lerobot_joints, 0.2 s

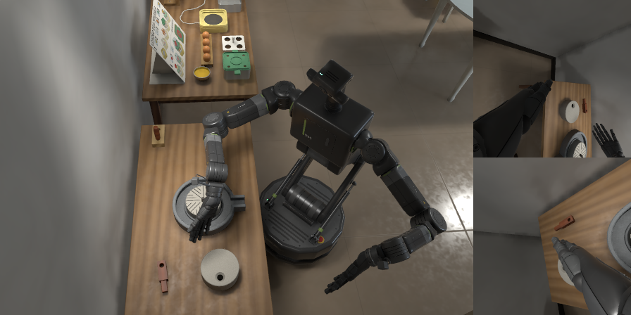R joints 86 26 -65 79 61 -57 145, 704 -29 258, 47 86 -20, 50 -44 -75, 29, tips 56 104 74, 27 144 97, 4 153 102, -18 145 98, -40 123 85. L joints 48 69 -15 99 99 -72 102, 530 332 286, 30 -93 -20, -57 -34 75, 29, tips 55 -104 74, 27 -143 97, 4 -153 102, -18 -145 97, -40 -123 85. Torso joints 216. Base. Camera 1107 398 1549, -45 -37 -81, -66 75 2
{"right_j1.pos": 85.6, "right_j2.pos": 26.3, "right_j3.pos": -64.7, "right_j4.pos": 78.9, "right_j5.pos": 60.7, "right_j6.pos": -57.0, "right_j7.pos": 145.1, "right_grip.pos": 31, "right_thumb_x.pos": 55.7, "right_thumb_y.pos": 104.1, "right_thumb_z.pos": 74.0, "right_index_x.pos": 26.5, "right_index_y.pos": 143.9, "right_index_z.pos": 96.8, "right_middle_x.pos": 4.0, "right_middle_y.pos": 152.9, "right_middle_z.pos": 101.8, "right_ring_x.pos": -17.5, "right_ring_y.pos": 144.7, "right_ring_z.pos": 97.8, "right_little_x.pos": -39.9, "right_little_y.pos": 122.5, "right_little_z.pos": 85.5, "left_j1.pos": 47.6, "left_j2.pos": 68.9, "left_j3.pos": -14.6, "left_j4.pos": 98.9, "left_j5.pos": 99.3, "left_j6.pos": -71.7, "left_j7.pos": 102.2, "left_grip.pos": 30, "left_thumb_x.pos": 55.3, "left_thumb_y.pos": -104.0, "left_thumb_z.pos": 74.5, "left_index_x.pos": 26.7, "left_index_y.pos": -143.1, "left_index_z.pos": 97.3, "left_middle_x.pos": 4.2, "left_middle_y.pos": -153.2, "left_middle_z.pos": 101.6, "left_ring_x.pos": -17.8, "left_ring_y.pos": -144.7, "left_ring_z.pos": 97.5, "left_little_x.pos": -39.9, "left_little_y.pos": -123.0, "left_little_z.pos": 85.1, "t1.pos": 215.6, "forward.pos": 0.0, "left.pos": 0.0, "turn_left.pos": 0.0}

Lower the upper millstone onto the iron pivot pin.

{"right_j1.pos": 82.8, "right_j2.pos": 26.6, "right_j3.pos": -65.1, "right_j4.pos": 79.8, "right_j5.pos": 58.1, "right_j6.pos": -55.2, "right_j7.pos": 146.4, "right_grip.pos": 30, "right_thumb_x.pos": 55.6, "right_thumb_y.pos": 104.4, "right_thumb_z.pos": 73.9, "right_index_x.pos": 26.4, "right_index_y.pos": 143.8, "right_index_z.pos": 96.8, "right_middle_x.pos": 4.1, "right_middle_y.pos": 153.1, "right_middle_z.pos": 101.7, "right_ring_x.pos": -17.7, "right_ring_y.pos": 144.5, "right_ring_z.pos": 97.9, "right_little_x.pos": -40.5, "right_little_y.pos": 122.0, "right_little_z.pos": 86.2, "left_j1.pos": 53.0, "left_j2.pos": 61.8, "left_j3.pos": -20.2, "left_j4.pos": 97.6, "left_j5.pos": 93.0, "left_j6.pos": -71.9, "left_j7.pos": 104.4, "left_grip.pos": 30, "left_thumb_x.pos": 55.5, "left_thumb_y.pos": -104.4, "left_thumb_z.pos": 74.7, "left_index_x.pos": 26.7, "left_index_y.pos": -143.1, "left_index_z.pos": 97.3, "left_middle_x.pos": 4.7, "left_middle_y.pos": -153.9, "left_middle_z.pos": 102.2, "left_ring_x.pos": -17.9, "left_ring_y.pos": -144.5, "left_ring_z.pos": 98.3, "left_little_x.pos": -40.0, "left_little_y.pos": -123.3, "left_little_z.pos": 84.7, "t1.pos": 215.5, "forward.pos": 0.0, "left.pos": 0.0, "turn_left.pos": 0.0}
